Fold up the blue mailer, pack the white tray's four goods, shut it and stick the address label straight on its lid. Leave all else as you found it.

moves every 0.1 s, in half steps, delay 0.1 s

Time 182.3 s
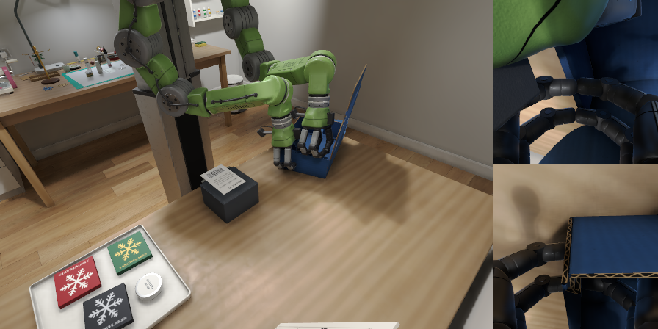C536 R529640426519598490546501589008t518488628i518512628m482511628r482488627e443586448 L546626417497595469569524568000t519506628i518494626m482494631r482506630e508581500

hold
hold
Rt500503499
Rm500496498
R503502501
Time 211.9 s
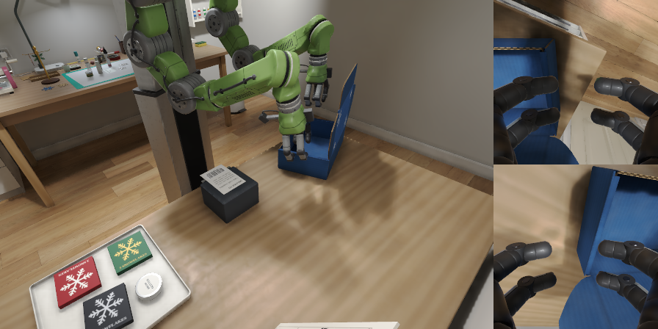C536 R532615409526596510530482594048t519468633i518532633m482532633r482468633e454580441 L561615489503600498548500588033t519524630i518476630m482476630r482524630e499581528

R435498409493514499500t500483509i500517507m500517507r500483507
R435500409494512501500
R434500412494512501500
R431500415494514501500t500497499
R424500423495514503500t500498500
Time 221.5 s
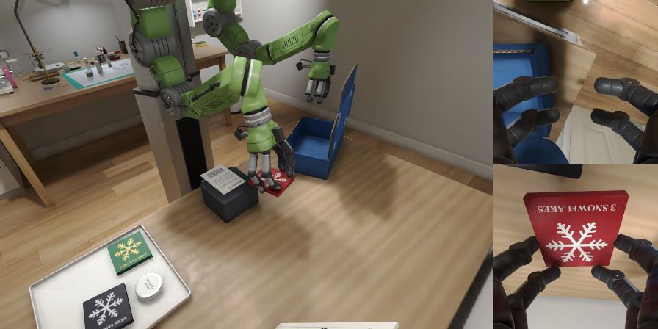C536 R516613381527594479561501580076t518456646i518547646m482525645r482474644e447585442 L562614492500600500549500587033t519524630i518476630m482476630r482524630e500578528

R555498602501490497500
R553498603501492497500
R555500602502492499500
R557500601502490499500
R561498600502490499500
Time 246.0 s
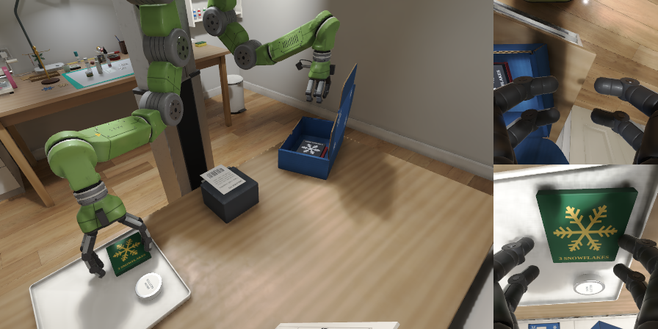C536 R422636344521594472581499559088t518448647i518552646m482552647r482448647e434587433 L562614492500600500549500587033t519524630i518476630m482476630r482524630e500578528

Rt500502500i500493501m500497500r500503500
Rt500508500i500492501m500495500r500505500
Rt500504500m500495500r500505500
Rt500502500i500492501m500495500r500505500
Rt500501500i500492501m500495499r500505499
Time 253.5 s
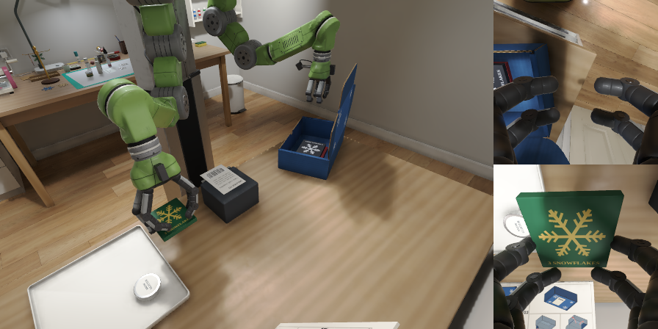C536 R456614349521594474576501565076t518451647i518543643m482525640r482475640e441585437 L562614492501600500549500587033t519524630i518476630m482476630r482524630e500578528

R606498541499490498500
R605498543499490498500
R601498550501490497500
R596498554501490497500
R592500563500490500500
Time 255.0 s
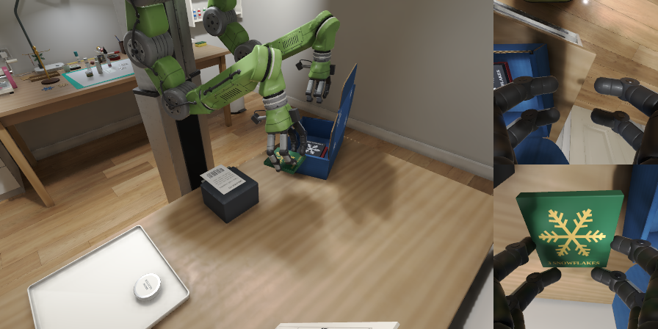C536 R528613403528594480557501582076t518451647i518543643m482525640r482475640e447587446 L562614492500600500549500587033t519524630i518476630m482476630r482524630e500578528

R560500598502490499500
R561498595502490499500
R561498595502492499500
R562498594502492499500
R559504592502492499500
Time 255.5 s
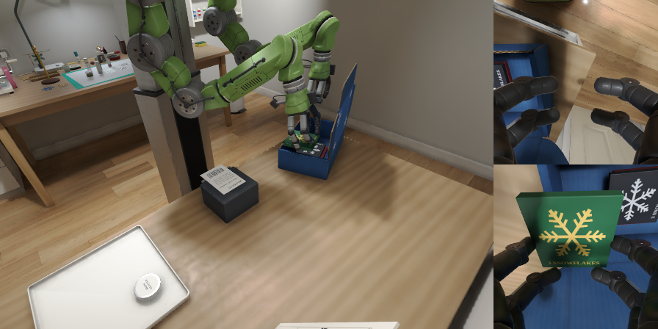C536 R543613428529594482550501587076t518451647i518543643m482525640r482475640e455586447 L562614492500600500549500587033t519524630i518476630m482476630r482524630e500578528

R549522574502492499500
R535544554502494499500
R518568529
R505578511501498497500
R499568503
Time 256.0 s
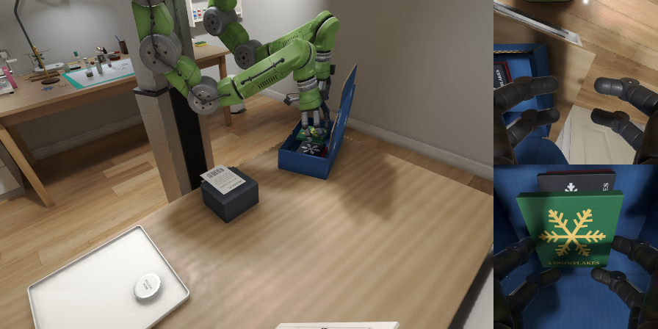C536 R555622445529594484546501589076t518451647i518543643m482525640r482475640e463586450 L562614492500600500549500587033t519524630i518476630m482476630r482524630e499578528

R497550499
hold
R497502499t500510500i501486499
Rt500503500i500495500
R497496499t500499500i500500501m500500501r500500501
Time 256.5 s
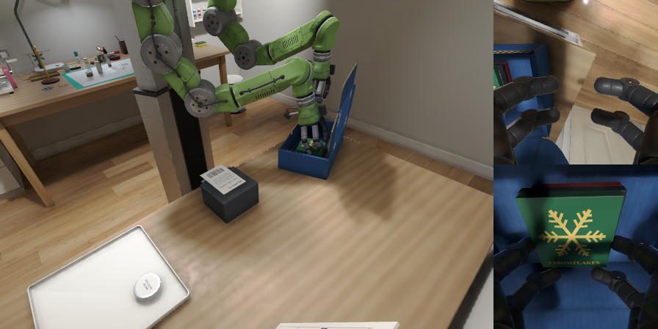C536 R555633446531594484545500589076t518451647i518543643m482525640r482475640e460588450 L562614492500600500549500587033t519524630i518476630m482476630r482524630e499578528

Rt500499500i500501502m500501503r500499503
Rt500498500i500502503m500502504r500498504
Rt500498500i500502502m500502505r500498505
Rt500495500i500506501m500509504r500491504
Rt500495500i500507501m500518503r500481503
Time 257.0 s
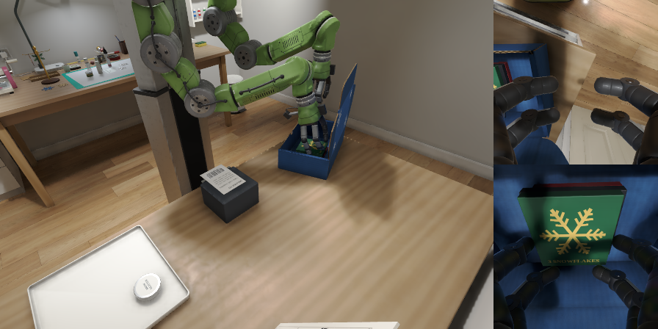C536 R555632445531594484545500589083t518448647i518547646m482527645r482473645e460588450 L562614492500600500549500587033t519524630i518476630m482476630r482524630e500578528

Rt500498500m500520501r500480501
Rt500502500m500516500r500484500
Rm500510499r500491499
Rm500506499r500495499
Rr500497499
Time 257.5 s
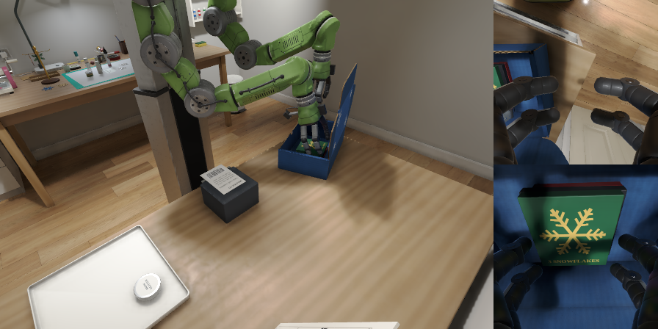C536 R555632445531594484545500589091t518446647i518553647m482549647r482451647e460588450 L562614492500600500549500587033t519524630i518476630m482476630r482524630e499578528

hold
hold
Rr500499500
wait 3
R496456495
R490416487t500503500i500498500m500497500r500503500
R476416467t500509500i500492500m500492500r500509500
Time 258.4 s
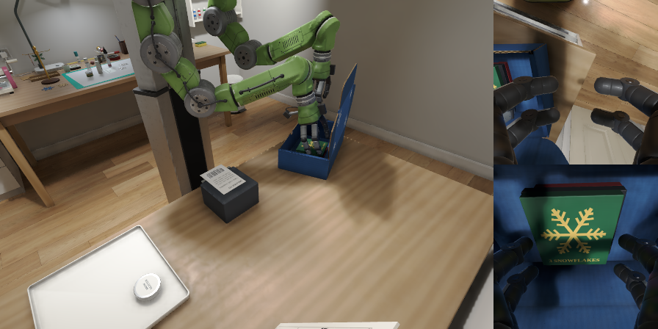C536 R555632445530594484545500589091t518447647i518553647m482552647r482447647e461588450 L562614492500600500549500587033t519524630i518476630m482476630r482524630e499578528

R458444445t500512495i500489497m500488495r500512495
R443470421i500489495m500495500r500505500
R436484407i500495497m500496496r500504496
R433492401501502502500i500498498r500502498
R432492399
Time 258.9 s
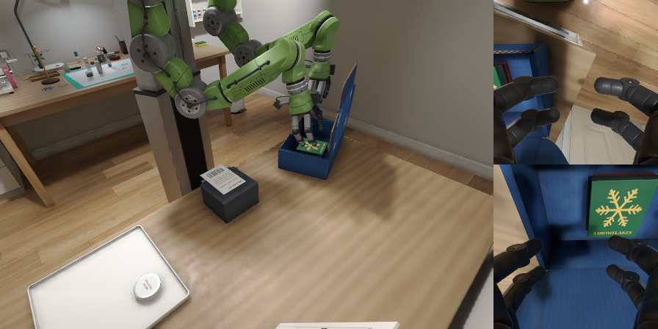C536 R544616429531594485545499589066t518459642i518541643m482543645r482457645e454587447 L562614492500600500549500587033t519524630i518476630m482476630r482524630e500578528

R435494400498502501500
R439496399
R441498395498502501500
R441500395
R439500399498502501500
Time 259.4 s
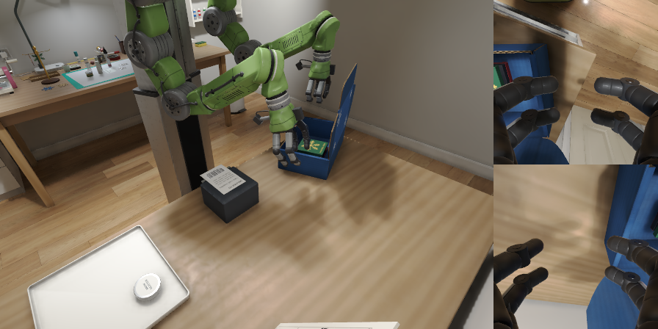C536 R528615403531594485546499589065t518460642i518540642m482541642r482460642e446587445 L562614492500600500549500587033t519524630i518476630m482476630r482524630e500578528

R433498401
R423498408498502501500
R417498413
R412500418498502501500
R410498418
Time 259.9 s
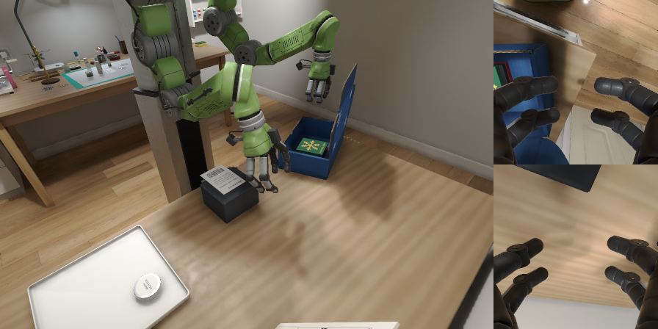C536 R510615378531594485546499589065t518460642i518540642m482541642r482460642e446587442 L562614492500600500549500587033t519524630i518476630m482476630r482524630e500578528

R410498421498502501500
R407500425
R406500427
R404498428499502503500
R402500429
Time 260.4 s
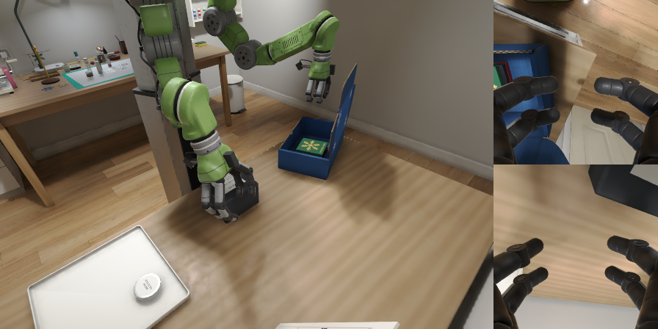C536 R487615357531594485547499588065t518460642i518540642m482541642r482460642e444585435 L562614492500600500549500587033t519524630i518476630m482476630r482524630e500578528

R400504434498502501500
R399512442498502501500
R396520448
R395526452499502503500
R394526453
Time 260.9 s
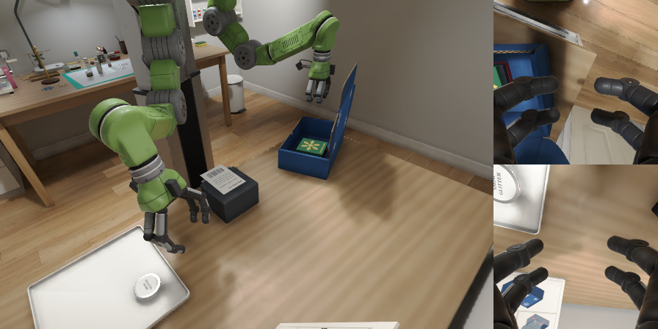C536 R461618341531594484548499588065t518460642i518540642m482541642r482460642e440583424 L562614492500600500549500587033t519524630i518476630m482476630r482524630e500578528

R394528455498502501500
R401524459
R437516475
R476504491
hold
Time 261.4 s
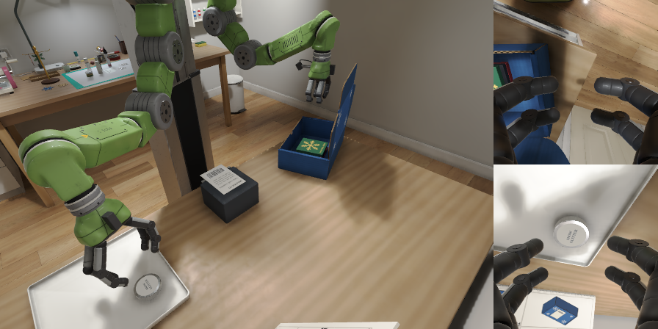C536 R436625329531594484549499587065t518460642i518540642m482541642r482460642e432580414 L562614491501600500549500587033t519524630i518476630m482476630r482524630e500578528

hold
hold
hold
hold
R499498503
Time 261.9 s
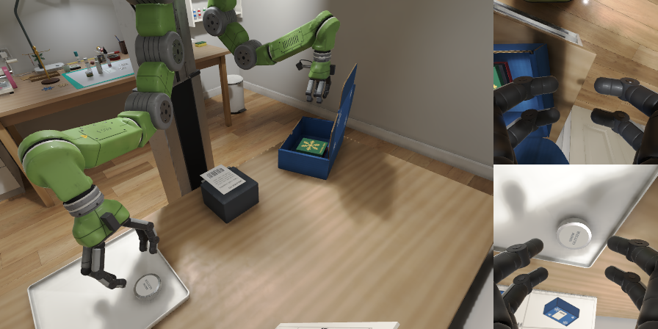C536 R436625329530594483549500587065t518460642i518540642m482541642r482460642e433580414 L562614492500600500549500587033t519524630i518476630m482476630r482524630e500578528

hold
hold
R523526492t500498502i500502502m500501502r500498502
R543552478
R541558478500502500500i500501501
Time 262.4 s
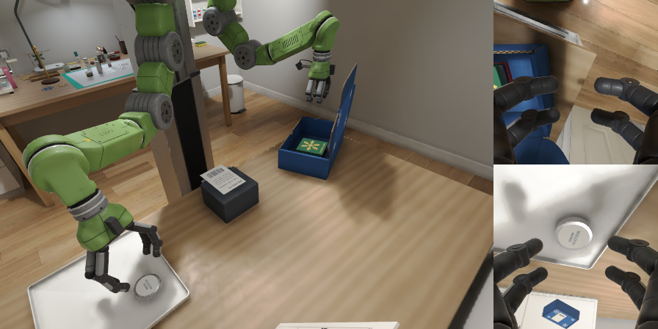C536 R439628328530594484549499587068t518458643i518542643m482542643r482458643e433580414 L562614492501600500549500587033t519524630i518476630m482476630r482524630e500578528

R527546487
R512536497
R503526501
R499514503
R497506504t500503497i500497496m500497496r500503496
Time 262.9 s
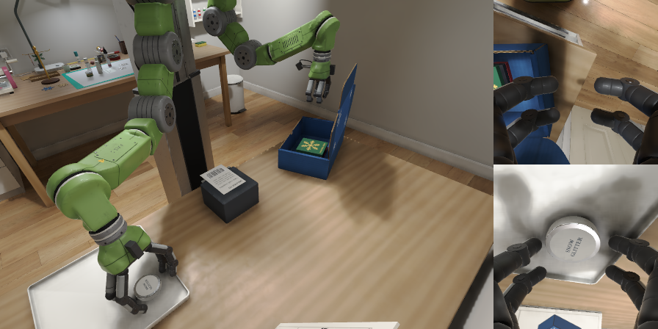C536 R444638325530594483550499587069t518458644i518542643m482542644r482458644e435581412 L562614492501600500549500587033t519524630i518476630m482476630r482524630e500578528

R499508503t500507492i500491489m500492489r500509489
R501510502t500513488i500488488m500489488r500512487
R503508501t500510496i500496501m500497501r500503501
R501504502t501504501i500494502m500495502r500505502
R499502503t501505502i500488501m500491501r500508502
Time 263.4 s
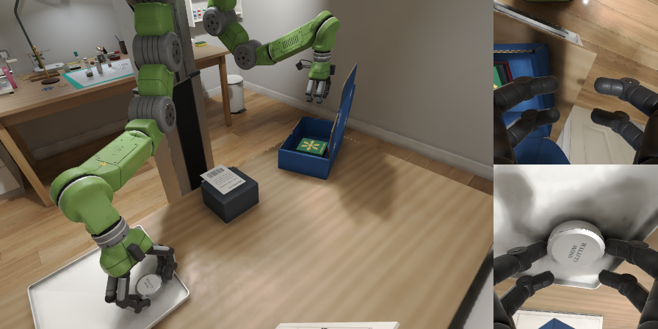C536 R444640325530594483550500587052t518467635i518535636m482533636r482467637e435582412 L562614491500600500549500587033t519524630i518476630m482476630r482524630e500578528

Ri500486498m500490498r500510498
Rt500508497i500488495m500493496r500507496
R500504504t500509496i500489494m500496496r500504496
R500490504t500511492i500486489m500495492r500505492
R500470504i500488492m500499495r500501495
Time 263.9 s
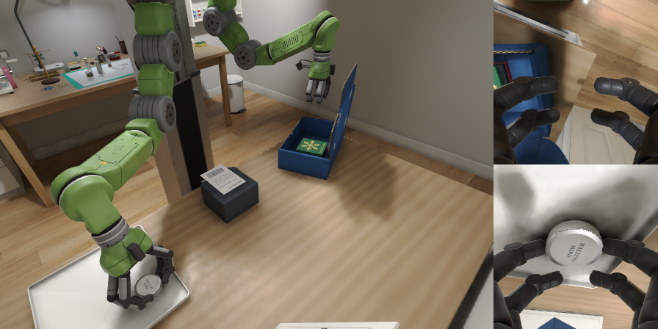C536 R444640325530594483550500587050t518466636i518532635m482521632r482478633e435582412 L562614492500600500549500587033t519524630i518476630m482476630r482524630e500578528

R498442501t500508494i500491494m500503498r500497497
R499430503t500506497i500492496m500506501r500494500
R499450503t500505498i500492497r500495501
R499480503t500506499i500490497m500502501r500498501
Rt500508498i500486496m500497499r500503499
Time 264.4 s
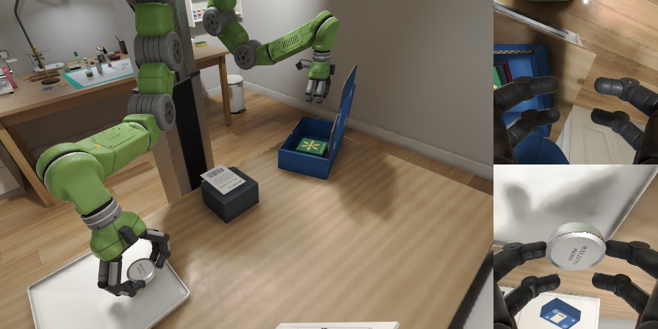C536 R444629325530594483550500587051t519467632i518534632m482525629r482475629e435580412 L562614492500600500549500587033t519524630i518476630m482476630r482524630e500578528

Rt500510497i500483494m500494497r500506497
R504492505m500494498r500506498
R526462517i501485495m500497499r500503499
R548434531t500508498i501487496m500501501r500499501
R565434540t500507499i501488497m500504502r500496502
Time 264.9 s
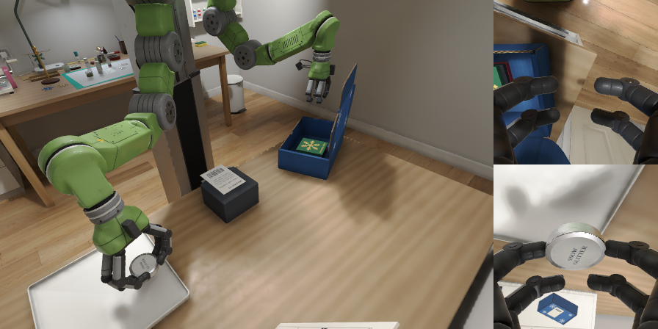C536 R446626326530594483550500587050t519468632i518533631m482519627r482481627e436580412 L562614491501600500549500587033t519524630i518476630m482476630r482524630e500578528

R578452547500498500500t500506498i501490497m500505502r500495502
R588474551i501491497m500505501r500495501
R595490555502498499500i501490497m500502501r500498501
R594498559t500508497i501488496m500498499r500501499
R593500565t500509497i501484494m500495498r500505498
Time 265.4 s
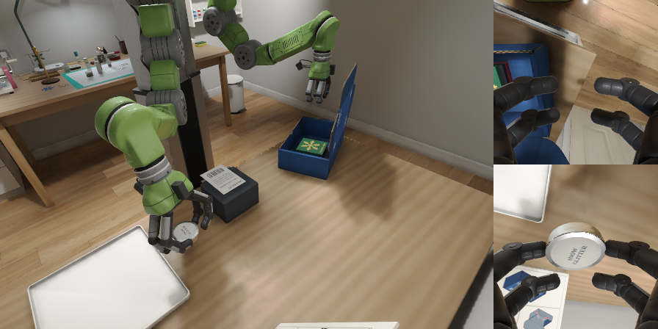C536 R467615338529594483549501587050t519467632i518533631m482524629r482475629e442582421 L562614492500600500549500587033t519524630i518476630m482476630r482524630e500578528

R588498569i501484495m500495498r500505498
R586498574i501485495m500497499
R583498578501496497500t500508499i501487496m500500501r500500501
R582498579i501489496m500503501r500497501
R579498578t500507498i501490497m500504501r500496501
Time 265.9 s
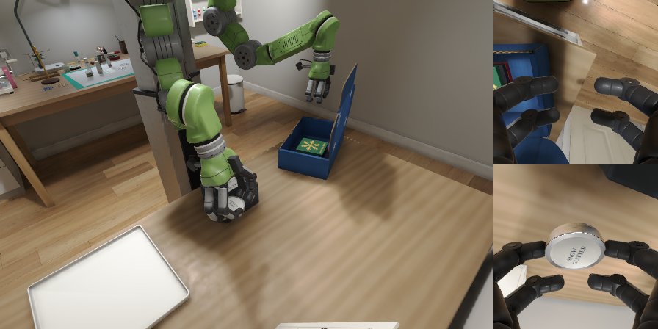C536 R493615358530594483548500588050t519467632i518533631m482520628r482480628e446585433 L562614492501600500549500587033t519524630i518476630m482476630r482524630e500578528

R577498579t499506498i501491498m500505502r500495502
R573500585500498500500i501491498m500503501r500497501
R572498586t500508498i501488497m500499500r500501500
R568498587t500509497i501485495m500496498r500505498
R567498590t500510497i501485495m500495498
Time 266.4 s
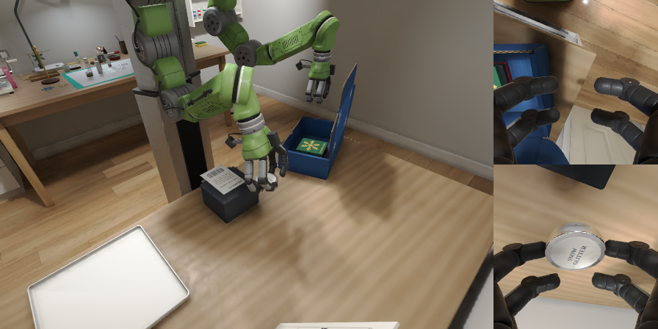C536 R513615379529594483548501588050t518467632i518533631m482524629r482476629e446587441 L562614492500600500549500587033t519524630i518476630m482476630r482524630e500578528

R562500593t500509497i501486495
R556500595502498499500t500508498i501487496m500499500r500500501
R553498599t500507498i501488496m500502501r500498501
R550498600i501490497m500504501r500496501
R550498600501498497500t500506498i501491497m500505501r500496501
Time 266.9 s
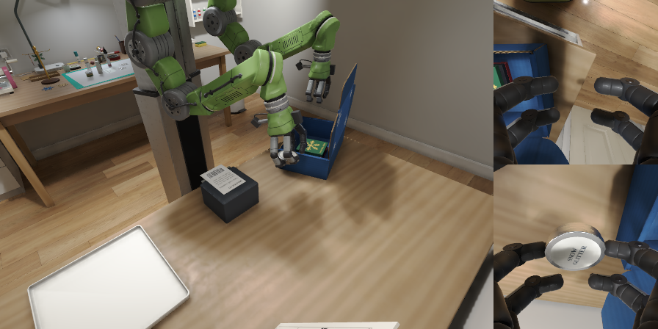C536 R529615404529594483547501588050t518467632i518533631m482521628r482479629e447587445 L562614492500600500549500587033t519524630i518476630m482476630r482524630e500578528

R553500597i501491497
R556500595502496499500t500507498i501489497m500500501r500501500
R561498595t500509497i501485495m500496499r500504498
R562498593t500510497i501484495m500494498r500505498
R561502591i501485495m500496498
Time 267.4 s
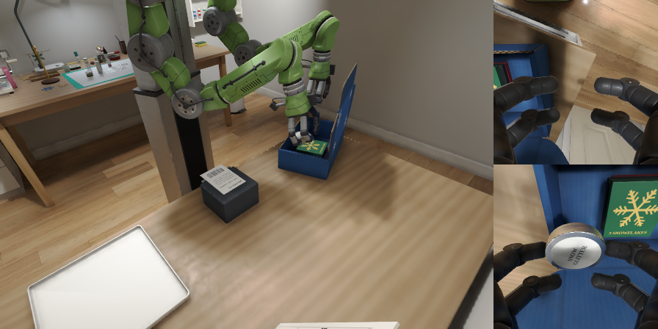C536 R544615429530594484546501589050t518467632i518533631m482522629r482478628e453587447 L562614492500600500549500587033t519524630i518476630m482476630r482524630e500578528

R553516579t500508498i501486496m500499500r500500501
R542532564t500507498i501488496m500503501r500497501
R525554539t500506498i501490497m500504502r500496502
R510568517i501491497m500504501r500496501
R501564502i501491497
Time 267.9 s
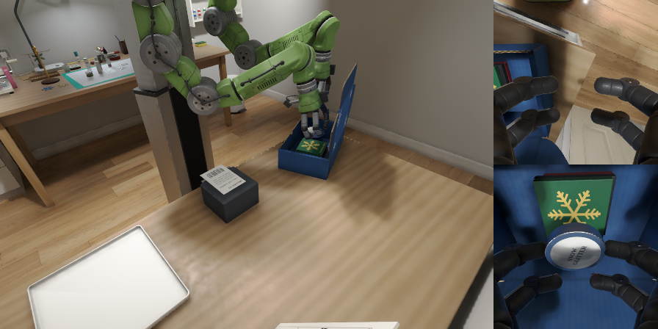C536 R555624446530594484546501589050t518467632i518533631m482522629r482477629e463586450 L562614492500600500549500587033t519524630i518476630m482476630r482524630e499578528

R497546499t500507498i501489497m500501500r500500499
R496518497t500508498i501486496m500497499r500503499
R496494500t500507498i501489497m500497499
Rt500502499i500496499m500499500r500500501
Rt500500501i500501501m500502501r500497501
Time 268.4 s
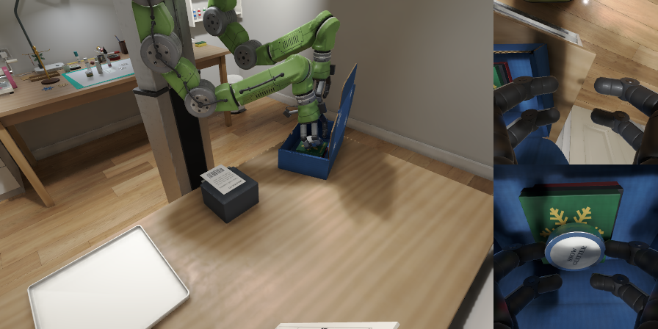C536 R555631446530594484545500589050t518467632i518533631m482522628r482478628e461588450 L562614492500600500549500587033t519524630i518476630m482476630r482524630e499578528

Rt500499502i500502503m500504501r500496501
Rt500498503i500502503m500504500r500496500
Rt500498503i500502504m500504500r500496500
Rt500495506i500505507m500508504r500492504
Rt500495508i500505508m500513512r500488512
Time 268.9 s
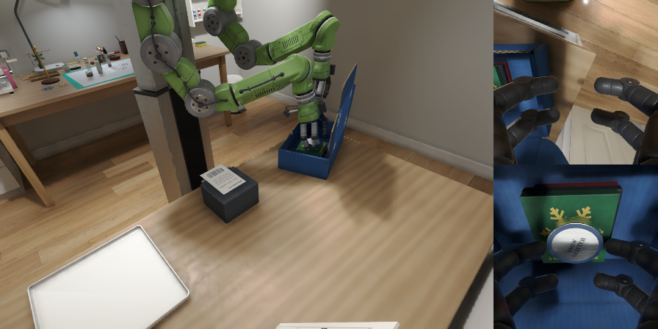C536 R555631446530594484545500589058t518464636i518537636m482527629r482473629e460588450 L562614492500600500549500587033t519524630i518476630m482476630r482524630e500578528

Rt500497505i500502504r500489511
Rt501497502m500507507
Rt501500500
Rt501499499
Rt500500498
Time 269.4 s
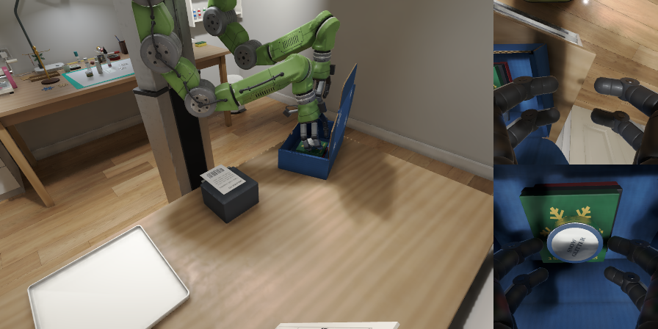C536 R555631446530594484545500589065t519460642i518540641m482540641r482460641e460588450 L562614492500600500549500587033t519524630i518476630m482476630r482524630e499578528

Rt500502497
Rt500501499
Rt500500501
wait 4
R497498499
hold
hold
hold
R497494499 L498494501
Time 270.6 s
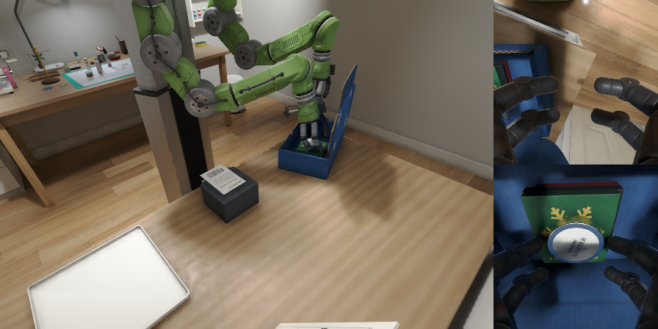C536 R555631446530594484545500589065t519460641i518540641m482540641r482460641e460588450 L562614492500600500549500587033t519524630i518476630m482476630r482524630e499578528

R497482499e500484500 L498482501e502480499
R498464501e500466500 L497464499e502464499
R498450501e500450500 L497450499e502450499
R498446501e502448499 L498446501e502448499
R497450499e502452499 L496448502e502450499
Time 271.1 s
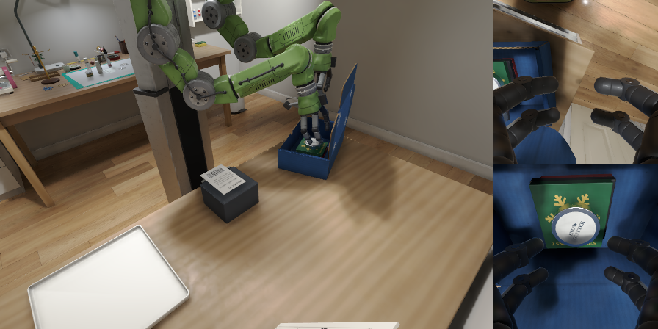C536 R555624446531594484545500589065t519460641i518540641m482540641r482460641e460582450 L562607492500600500549500587033t519524630i518476630m482476630r482524630e500571528

R500458500e500456500 L498458501e502458499
R498474501e500472500 L497476499
R498490501
hold
hold
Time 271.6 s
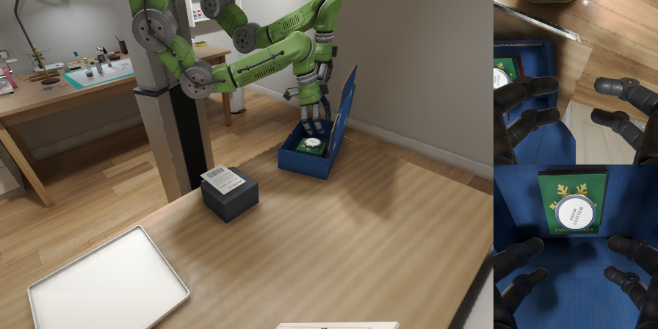C536 R555616446530594484545500589065t519460641i518540641m482540641r482460641e460573450 L562599492500600500549500587033t519524630i518476630m482476630r482524630e499563528

hold
L498498501
B496500500
B483499502
B468498503
B459498504
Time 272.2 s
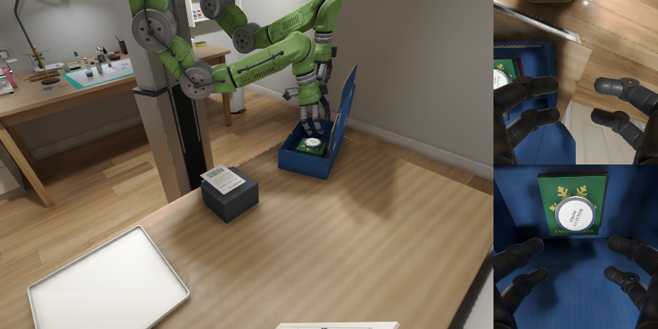C536 R554616446530594485545500589065t519460641i518540641m482540641r482460641e458573451 L561599493500600500549500587033t519524630i518476630m482476630r482524630e497563530

B461498504
B471498503
hold
hold
hold
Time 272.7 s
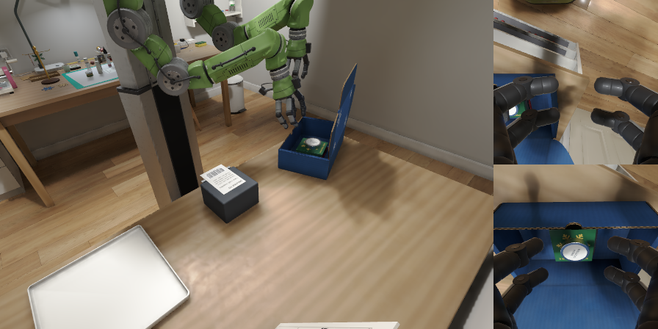C536 R535614456532593484544500590065t519460641i518540641m482540641r482460641e444573458 L542597502502600499548500588033t519524630i518476630m482476630r482524630e482563537

L513506494
hold
hold
hold
hold
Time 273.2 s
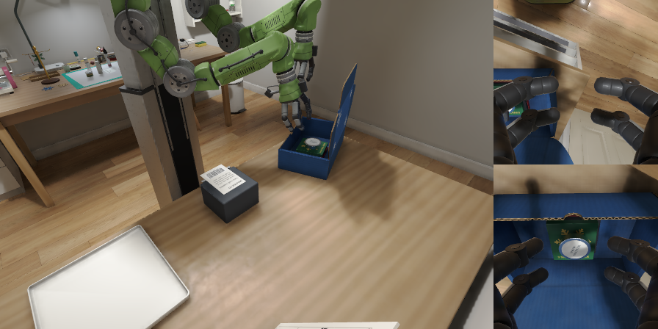C536 R540616454530594485544500590065t519460641i518540641m482540641r482460641e444573458 L546599500500600500548500588033t519524630i518476630m482476630r482524630e482562537

hold
R506504495
Rt500501499i500499498m500499498r500501498 Lt500499500i500501500m500501500r500499500
R500490491500490500500t500505494i500493491m500493491r500507491 L505494496497510499500
R500474480498474501500t500512490i500488490m500488490r500512490 L514486492497526497500t500497500i500504499m500504499r500496499
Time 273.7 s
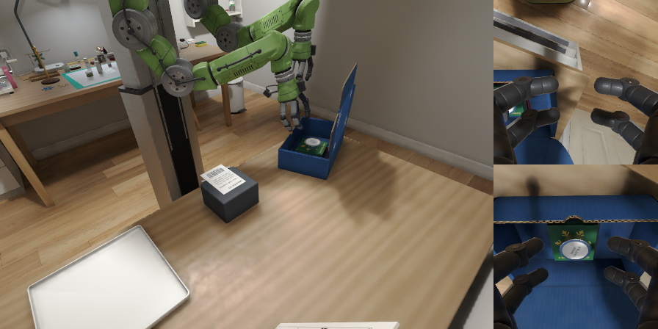C536 R539616454530594485544500590064t519460641i518540641m482539641r482461641e445573458 L546599500500600500548500588033t519524630i518476630m482476630r482524630e483562536

R504468470499464503500i500488492m500489492r500511492e504498494 L522482486495536498500i500503500m500503500r500497500e522476490
R506468466500462504500i500490497m500490497r500510497e520492486 L527482483495538498500t500499500e524472489
R510470465500462504500t500503498r500506499e516496491 L529484482495536498500t500501501i500500501m500500501r500500501e524474489
R508470465498462505500t500503499i500495500m500495500r500505500 L527484483495536498500t500501500i500501500m500501500r500499500
R504468465497464503500t500505500i500496500m500496500r500504500 L524484485495536498500t500498499i500504498m500504498r500496498
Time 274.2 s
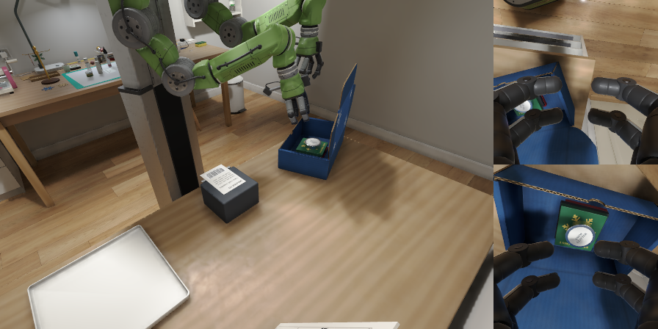C536 R541609447532595494516501599036t519472631i518524631m482524631r482476631e447572455 L552595497501600496571503570027t519522631i518479630m482479630r482521631e488557534

R499468465499464503500t500503500i500499499m500499499r500501499 L521480484494538496500t500497500i500501500m500501500r500499500
R498468466499462503500t500504499i500496498m500496498r500504498 L521480484494538496500t500498499i500503499m500503499r500497499
R498466466498462505500t500502500i500499500m500499500r500501500 L521482484495536498500t500500501i500499501m500499501r500501501
R499468465498462505500t499500500i500499500m500499500r500501500 L524482485495536498500t500500501
R499470463499462503500t500503499i500495499m500495499r500505499 L524482485495536498500t500500501
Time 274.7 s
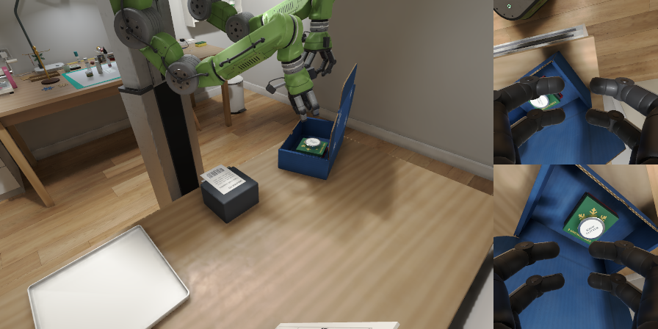C536 R542602439530595502485503599026t519478630i518520630m482520630r482480629e453569451 L558591493500600491589504545023t519520630i518481630m482482630r482519630e494553531

R496470462499462503500t500502500i500500501m500500501r500500501 L522482486495536498500
R493468461498464505500i500501501 L518482487494536496500
R491468460498464505500 L517482488494538496500
R489468461499462503500m500501500 L517480488495536498500
R491468460499462503500 L518480487495536498500
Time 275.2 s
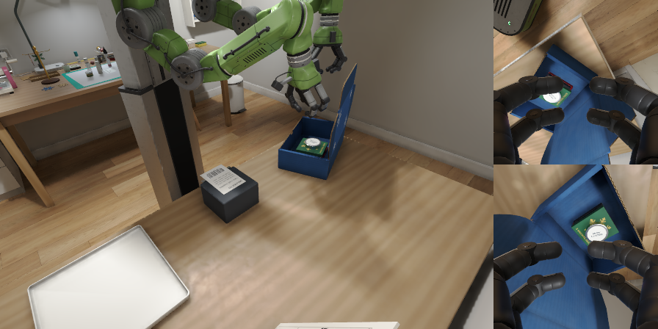C536 R541593428523597511450502587024t518480630i518519631m482519631r482481631e459563444 L565587488497599486599504509024t519520631i518480630m482481630r482520630e500548529

R492468459497462503500 L518482487495536498500
R490468458498462505500 L518482487495538498500
R486468456498462505500 L517482490495536498500
R488468455499462503500 L517482490494536496500
R493472455499462503500 L518484487494536496500
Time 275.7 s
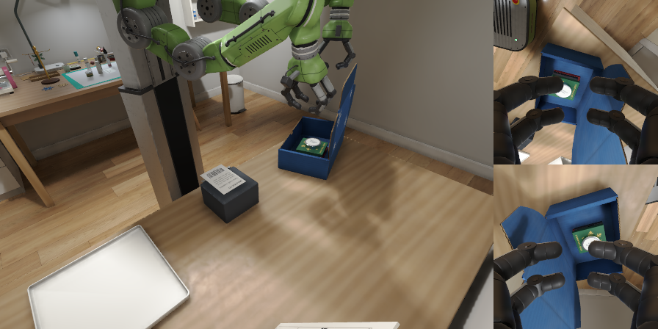C536 R538585417515597517424501565024t518480630i518520631m482519631r482480631e464554437 L570582485493598483597503476024t519520631i518480630m482481630r482520630e507542526

R511484457499470503500 L529494478495530498500
R536500464499480503500 L544508467497518499500
R565516468498490501500e557460471 L560522453497508499500
R581528471 L570530446
R565524483 L551524459
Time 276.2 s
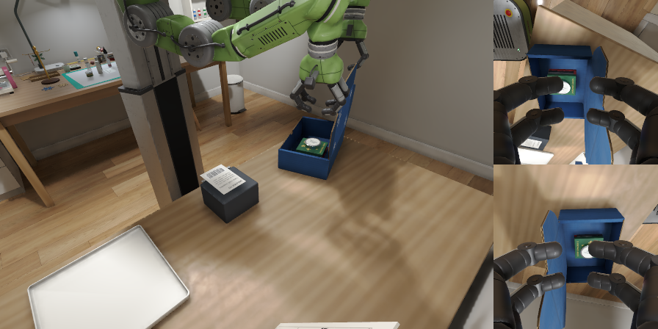C536 R544583407508598519411499545024t518480630i518520631m482520631r482480631e473543430 L580583477490598482589501455024t519520631i518480630m482481630r482520630e518537521

R529510496 L522508481499498498500
hold
hold
hold
hold
